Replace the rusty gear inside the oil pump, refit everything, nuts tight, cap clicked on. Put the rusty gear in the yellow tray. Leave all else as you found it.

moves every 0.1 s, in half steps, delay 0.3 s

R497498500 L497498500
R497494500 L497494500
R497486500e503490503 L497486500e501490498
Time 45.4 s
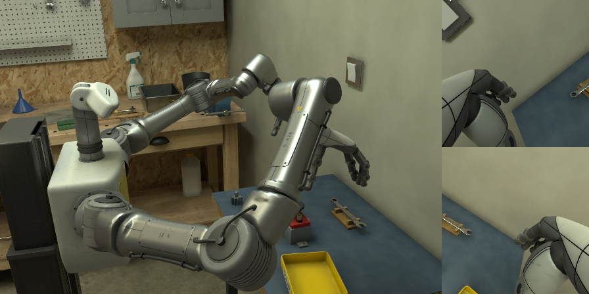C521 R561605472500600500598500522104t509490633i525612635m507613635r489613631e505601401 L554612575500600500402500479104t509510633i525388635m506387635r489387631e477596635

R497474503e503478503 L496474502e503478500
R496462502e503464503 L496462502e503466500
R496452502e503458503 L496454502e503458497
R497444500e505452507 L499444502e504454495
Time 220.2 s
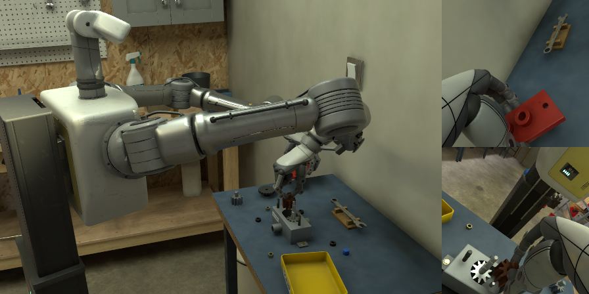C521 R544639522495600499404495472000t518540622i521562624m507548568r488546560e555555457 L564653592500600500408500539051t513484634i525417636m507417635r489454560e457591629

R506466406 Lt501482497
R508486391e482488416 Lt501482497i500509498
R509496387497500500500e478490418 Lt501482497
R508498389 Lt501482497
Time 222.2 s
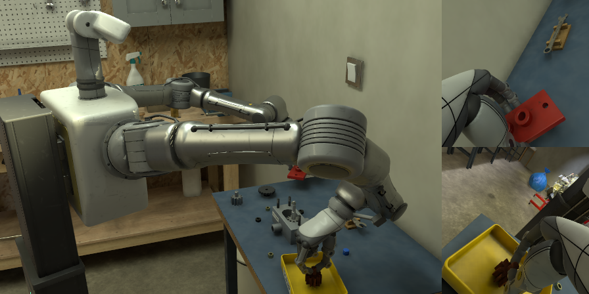C521 R549657459495600499404495473000t518540622i521562624m507548568r488546560e543558412 L564653592500600500408500539051t513484634i526417635m506417635r489454560e457591629

R497492500t506514494 Lt501482497
Rt506514494 Lt501482497
Rt506514494 Lt501482497
Rt506514494 Lt501482497
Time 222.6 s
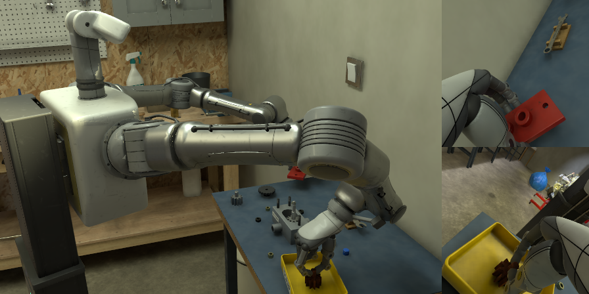C521 R550658459495600499404495473000t518540622i521562624m507548568r488546560e543558412 L564653592500600500408500539051t513484634i526417635m506417635r489454560e457591629

Rt506514494 Lt501482497
R497504500t503507497i500493496 Lt501482497
R497506500t500500501i500499500 Lt501482497
Rt500499500i500501500 Lt501482497
Lt501482497
Rt500500499i500501500 Lt501482497
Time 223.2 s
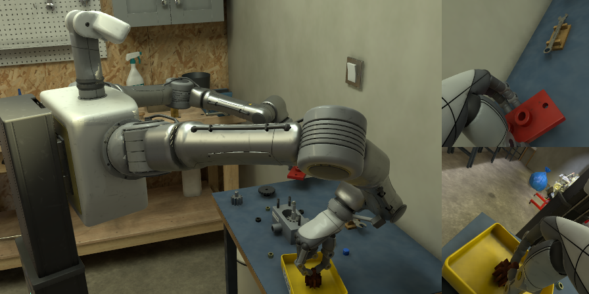C521 R550658459495600499404495473000t518540622i521562624m507548568r488546560e543558412 L564653592500600500408500539051t513484634i526417635m506417635r489454560e457591629

Rt500499500 Lt501482497
R497492500t499495500i500505500m500500501r500500501 Lt501482497
R497480500t499493500i499507499m500499506r500498505 Lt501482497
R496458502t499495500i498504499r501497507 Lt501482497
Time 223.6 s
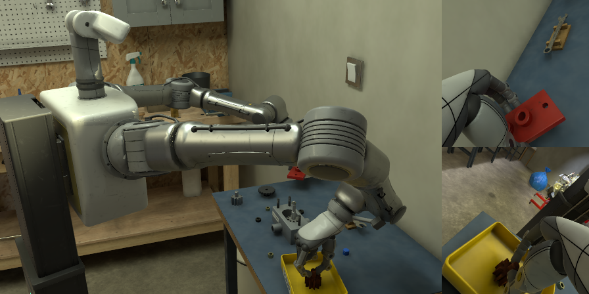C521 R550658459495600499404495473002t518538622i521564624m507548568r488546560e543558412 L564653592500600500408500539051t513484634i526417635m506417635r489454560e457591629

R496432505i498501500m499500507r501497507 Lt501482497
R486428525500504500500i498499500m499500506r500499506 Lt500482497
R472444558500512500500m500500505r500500504 Lt500482497
R462468585499516502500m500500503 Lt500482497
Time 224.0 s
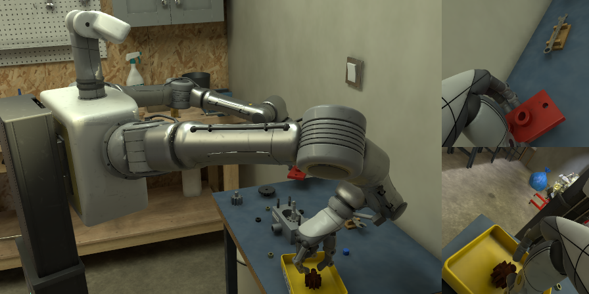C521 R550655459495600499404495473010t517532622i520570624m507547573r489544564e542557411 L564653592500600500408500539051t513484634i526417635m506417635r489454560e457591629

R458486598499518502500m500500502e530498551 Lt500482497
R457496600502518501500r500500501e532500561 Lt500482497
R454498600503520500500 Lt500482497
R452498600502520501500 Lt500482497
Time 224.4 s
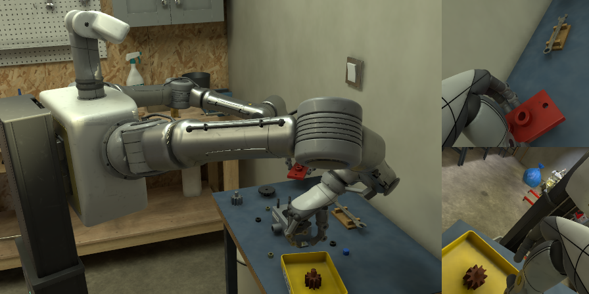C521 R544643472495600499402495481010t517532622i518570624m507547579r489543571e543553415 L564653592500600500408500539051t513484634i526417635m506417635r489454560e457591629

R453498602502520501500 Lt500482497
R455498603502518501500 Lt500482497
R454498600503518500500e523506572 Lt500482497
R454498600503520500500e520504575 Lt500482497
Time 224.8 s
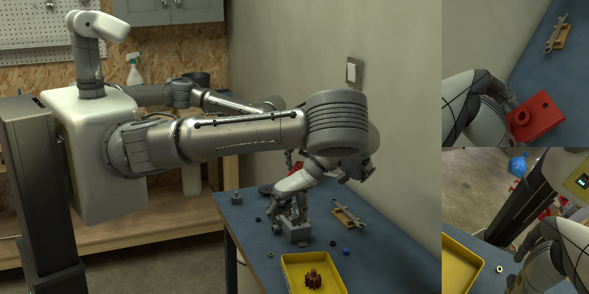C521 R537643490495600499400495492010t517532622i518570624m507547580r489543571e548554424 L564653592500600500408500539051t513484634i526417635m506417635r489454560e457591629

R456498602503520500500 Lt500482497
R455498603503520500500 Lt500482497
R455500603503520500500 Lt500482497
R455500603503520500500 Lt500482497
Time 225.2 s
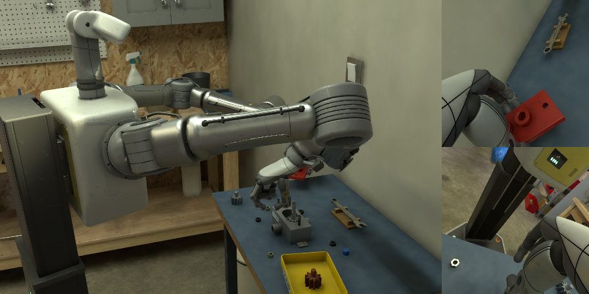C521 R527643513495600500400495507010t517532622i518570624m507547580r489543571e553555442 L564653592500600500408500539051t513484634i526417635m506417635r489454560e457591629

R455498603503520500500 Lt500482497
R453498602503520500500 Lt500482497
R453498602503520500500 Lt500482497
R457506594503518500500e493508586 Lt500482497
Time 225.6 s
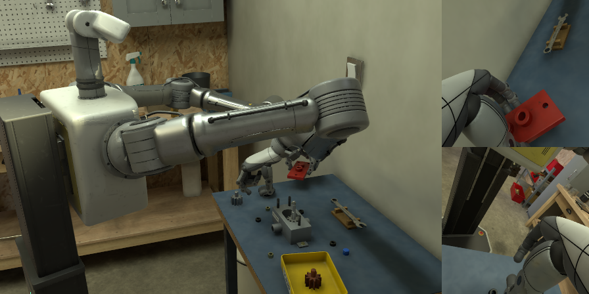C521 R518643534495600501402495521010t517532622i518570624m507547580r489543571e555556459 L564653592500600500408500539051t513484634i526417635m506417635r489454560e457591629

R464518582503516500500e491516579 Lt500482497
R474528559501512498500 Lt500482497
R485532530 Lt500482497
R494524508503502500500 Lt500482497
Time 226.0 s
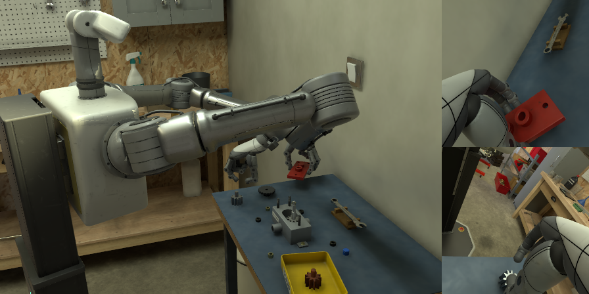C521 R510643554495600501406495533010t517532622i518570624m507547580r489543571e554557476 L564653592500600500408500539051t513484634i526417635m506417635r489454560e457591629

R498512499 Lt500482497
Lt500482497
Lt500482497
Lt500482497
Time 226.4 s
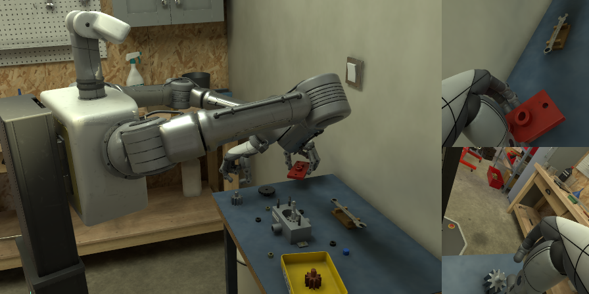C521 R507649560495600502407495537010t517532622i518570624m507547580r489543571e554561480 L564653592500600500408500539051t513484634i526417635m506417635r489454560e457591629

Lt500482497
Lt500482497
Lt500482497
R498498496 Lt499482497
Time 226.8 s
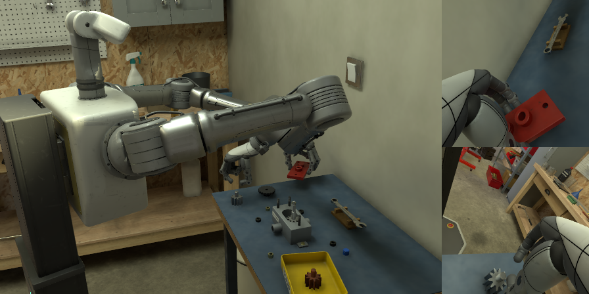C521 R507649560495600502407495537010t517532622i518570624m507547580r489543571e554561480 L564653593500600500408500539051t513484634i526417635m506417635r489454560e457591629

Lt499482497
Lt499482497
Lt499482497
R497500500 Lt499482497
R497504500500498500500 Lt499482497
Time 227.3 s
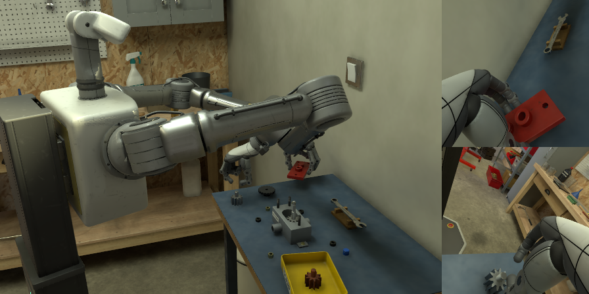C521 R508649560495600503407495537010t517532622i518570624m507547580r489543571e554561479 L564653592500600500408500539051t513484634i526417635m506417635r489454560e457591629

R497512500500494500500 Lt499482497
R497522500500488500500 Lt499482497m500509498
R497530500498486499500 Lt499482497
R498532499498488499500 Lt499482497
R497528500 Lt499482497
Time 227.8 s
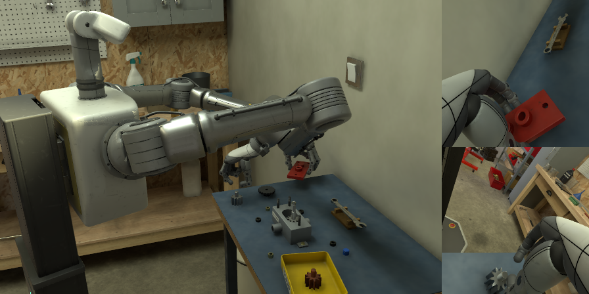C521 R507652560495600502406495533010t517532622i518570624m507547580r489543571e554563481 L564653592500600500408500539051t513484634i526417635m506417635r489454560e457591629

R498522499500498500500 Lt499482497
R498516499t500502500i500498500 Lt499482497
R497508497t501505500i501495500 Lt499482497
R497502497t501505500 Lt499482497
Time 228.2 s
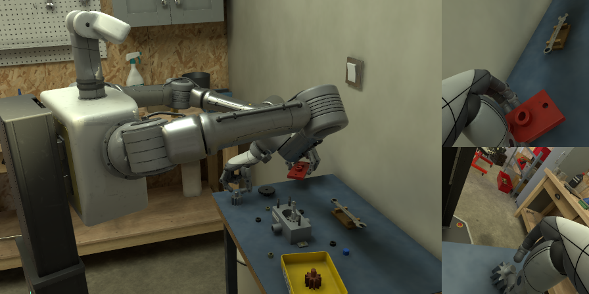C521 R507658560495600501404495528010t517532622i518570624m507547580r489543571e554568484 L564653592500600500408500539051t513484634i526417635m507417635r489454560e457591629

Rt501505500i501495500 Lt499482497
Rt501505500i500495500 Lt499482497
Rt501505500i500495500 Lt499482497
Rt500502499i500498499 Lt499482497
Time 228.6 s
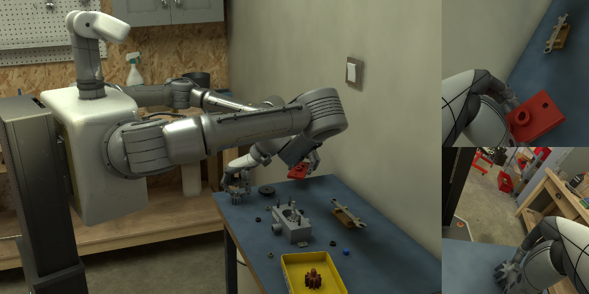C521 R507659560495600501404495528003t517537622i519565624m507547580r489543571e554569484 L564653592500600500408500539051t513484634i526417635m507417635r489454560e457591629

Rt500507497i501493496m500500498r500501498 Lt499482497
Rt501511495i502489494m500500496r500500497 Lt499482497
Rt501513495i502488494r500500497 Lt499482497
Rt501513495i502488494m500500497r500500497 Lt499482497
R497496500t501513495m500500497r500500497 Lt499482497
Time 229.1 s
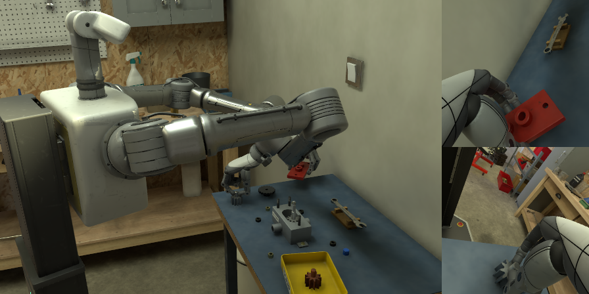C521 R507659560495600501404495528000t518539622i519562624m507547578r489544570e554569484 L564653592500600500408500539051t513484634i526417635m507417635r489454560e457591629

R497488500t501512496m500500497r500500497 Lt499482497
R498474499t501512496m500500497r500501497 Lt499482497
R498450499t501512495m500500497r500501497 Lt499482497
R498426499t501512495m500500497r500501497 Lt499482497
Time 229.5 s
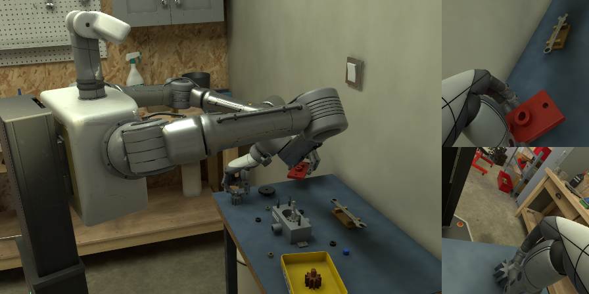C521 R507659560495600501404495528000t518540622i519562623m507547574r489544566e554568484 L564653592500600500408500539051t513484634i526417635m507417635r489454560e457591629

R500404497t501512495m500500497r500501497 Lt499482497
R504396493500498500500t500512496m500501497 Lt499482497
R527418468500490500500t500512496r500501499 Lt499482497
R553450440499480502500t500512496m500501499r500501499 Lt499482497
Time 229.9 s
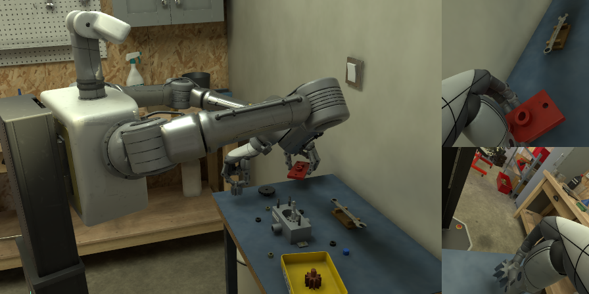C521 R508648560495600501404495528000t518540622i519562623m507547570r489545562e553563482 L564653592500600500408500539051t513484634i526417635m507417635r489454560e457591629

R573478423499474502500t500512495 Lt499482497
R580492415500472500500t500512495 Lt499482497
R580500415498472499500t500512495 Lt499482497
R577500416497470500500t500512495e504504459 Lt499482497
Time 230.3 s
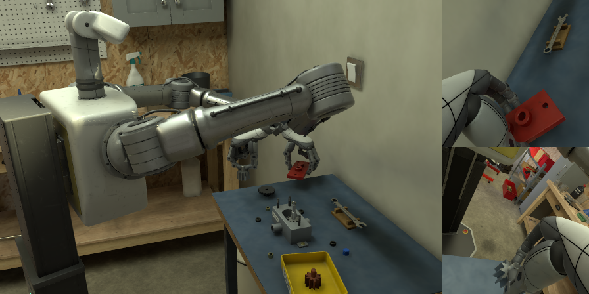C521 R515633552495600501402495519000t518540622i519562623m507548568r489546560e553553474 L563653593500600500408500539051t513484634i526417635m507417635r489454560e457591629

R577500416497470500500t500512496e501500464 Lt499482497
R574504419498472499500t500512496 Lt499482497
R563526432497478497500t500512496 Lt499482497
R544548451496484499500t500512495 Lt499482497
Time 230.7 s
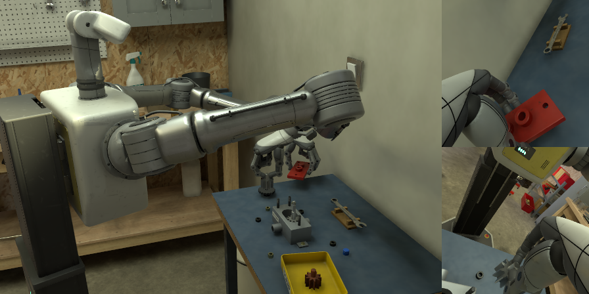C521 R534633533494600501400494496000t518540622i519562623m507548568r489546560e555553459 L564653592500600500408500539051t513484634i526417635m507417635r489454560e457591629

R522552474497490500500t500512495 Lt499482497
R506540492t500512495 Lt499482497
R497518500t500512496 Lt499482497
R494504500t500512496 Lt499482497
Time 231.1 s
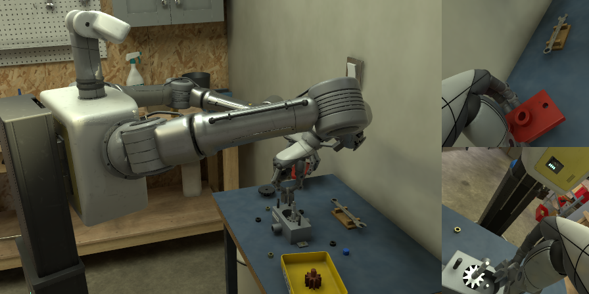C521 R544641522494600499402494484000t518540622i519562623m507548568r489546560e555558455 L564653592500600500408500539051t513484634i526417635m507417635r489454560e457591629

R496498499t500512496 Lt499482497
Rt500512495 Lt499482497
Rt500512495 Lt499482497
R497500500500502497500t500512495 Lt499482497
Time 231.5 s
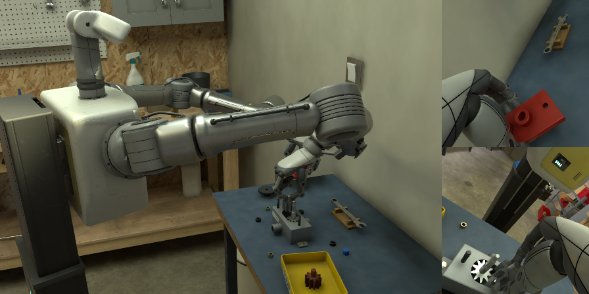C521 R544643522494600499402494483000t518540622i519562623m507548568r489546560e556559456 L564653592500600500408500539051t513484634i526417635m507417635r489454560e457591629

R496502502500506497500t500512495 Lt499482497
R496504502t500512496 Lt499482497
R497506500t500512496 Lt499482497
R497508500t500512496 Lt499482497
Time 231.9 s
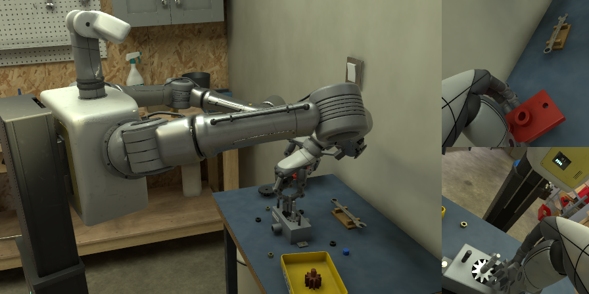C521 R544644522496600499401495485000t518540622i519562623m507548568r489546560e556559455 L564653592500600500408500539051t513484634i526417635m507417635r489454560e457591629

R497510500t500512495 Lt499482497
R497510500t500512495 Lt499482497
R497508500t500512495 Lt499482497
R497508500t500512496 Lt499482497
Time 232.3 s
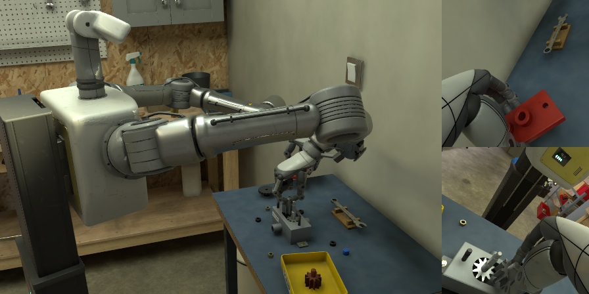C521 R544646522495600499401495486000t518540622i519562623m507548568r489546560e556560455 L564653592500600500408500539051t513484634i526417635m507417635r489454560e457591629

R496508499t499512496 Lt499482497
R497510497t499512496 Lt499482497
R498508499t499512495 Lt499482497
R497508500t499512495 Lt499482497
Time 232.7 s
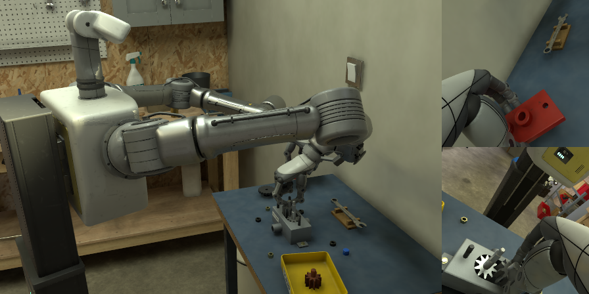C521 R544649522496600499401495486000t518540622i519562623m507548568r489546560e556562456 L564653592500600500408500539051t513484634i526417635m507417635r489454560e457591629

R497508500t499512495 Lt499482497
R497510500t499512495 Lt499482497
R497508500t499512495 Lt499482497
R497508500t499512496 Lt499482497
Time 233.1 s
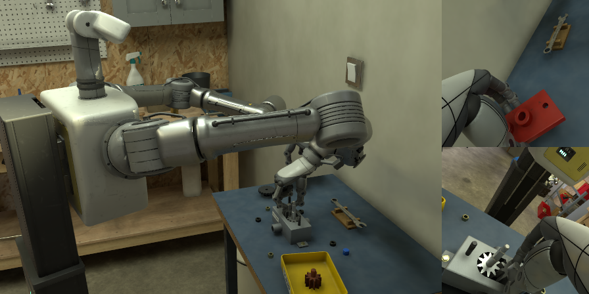C521 R544651522495600499401495486000t518540622i519562623m507548568r489546560e556563457 L564653592500600500408500539051t513484634i526417635m507417635r489454560e457591629

R497504500t499512496 Lt499482497
Rt499512496 Lt499482497
Rt499512495 Lt499482497
Rt499512495 Lt499482497
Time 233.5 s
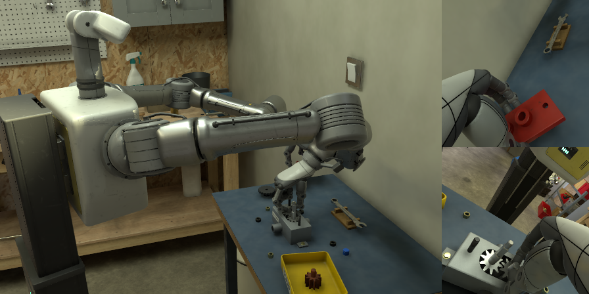C521 R544653522495600499401495486000t518540622i519562623m507548568r489546560e557565457 L564653592500600500408500539051t513484634i526417635m507417635r489454560e457591629

R496498499t499510496i502490495 Lt499482497
R497498500500502500500t500504499i501496498 Lt498482497
R497498500t500499500i500501500 Lt498482497
Lt498482497
Rt500499500 Lt498482497
Rt500499500i500501500 Lt498482497
Rt500498500i500502500 Lt498482497
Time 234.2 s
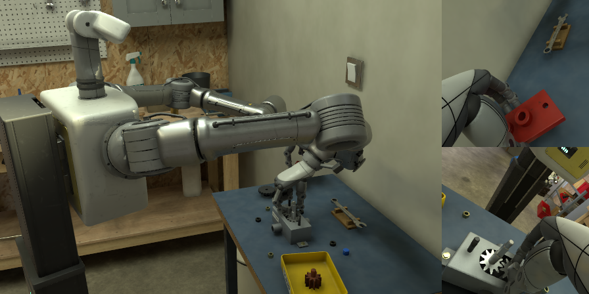C521 R544653522495600499401495487002t518538622i519564624m507548568r489546560e557565457 L564653592500600500408500539051t513484634i526417635m507417635r489454560e457591629

R497488500t499494500i499506500m500499503r500499503 L497484500t498482497
R497476500t499495500i499505500m500499506r500499506 L496470499t498482497
R496452499m500500506r500499506e496472499 L495444493500498500500t498482497
R497432495m500500507r500499506 L493426484500496500500t498482497
R508422478498502499500m500500506r500499505 L487416460500490500500t498482497
R522426456500506497500m500499504r500499504 L480426434500482500500t498482497
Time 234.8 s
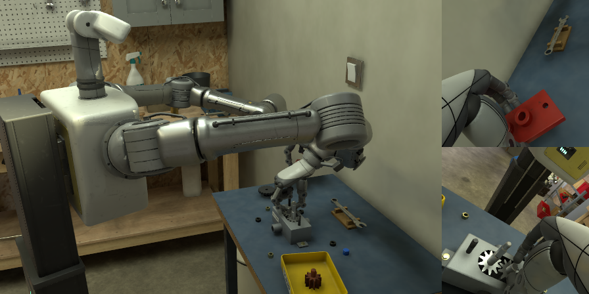C521 R544651522495600499401495487009t517533622i518569624m507547571r489545563e556564456 L564650592500600500408500539051t513484634i526417635m507417635r489454560e457590629

R534448432500510497500m500500502 L477450412500478500500t498482497
R543470416500512497500i500499500m500500501 L475474400500474500500t498482497
R548482409500512497500 L474490394500472500500t498482497
R548484409500510497500e482490435 L473496393500472500500t498482497
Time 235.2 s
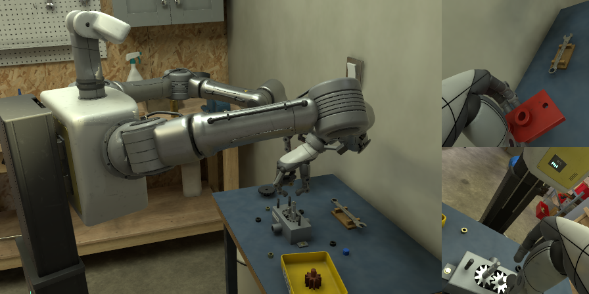C521 R547636516497600500401497490010t517532622i518570624m507547579r489544571e553554445 L561634583500600500405500530051t513484634i526417635m507417635r489454560e458582630

R545484413498510499500e481490442 L471498395500474500500t498482497
R544484414498512499500e480494446 L471498395500474500500t498482497
R542486420498512496500 L471498395499472502500t498482497
R537486429498510496500 L471496395499472502500t498482497e555502432
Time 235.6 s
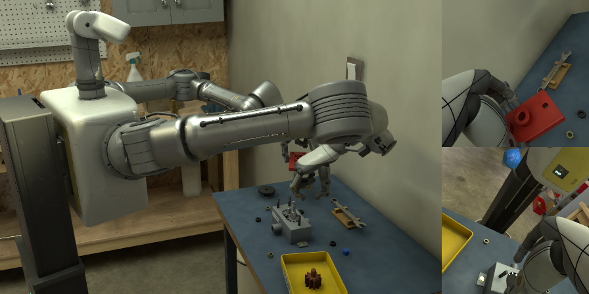C521 R556632500498600500400498497010t517532622i518569624m507547579r489544571e550552433 L557632563500600500401500514051t513484634i526417635m507417635r489454560e463584625

R527488447 L471494395500472500500t498482497
R516492466498504499500 L471496395500472500500t498482497
R506494487 L473498401500474500500t498482497
L476502414500478500500t498482497
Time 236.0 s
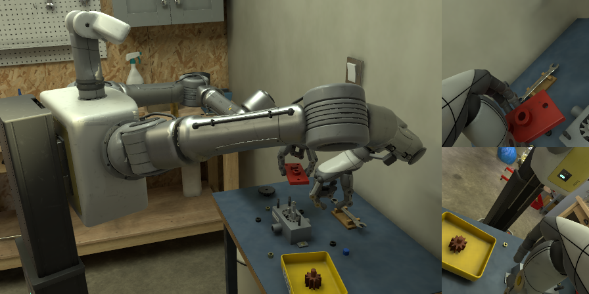C521 R566630481500600500400500506010t517532622i518569624m507547579r489544571e545551419 L551632539500600500400500491051t513484634i526417635m507417635r489454560e476585609

L483508443500486500500t498482497
R496498502 L489516473500494500500t498482497
L495514493t498482497
Lt498482497
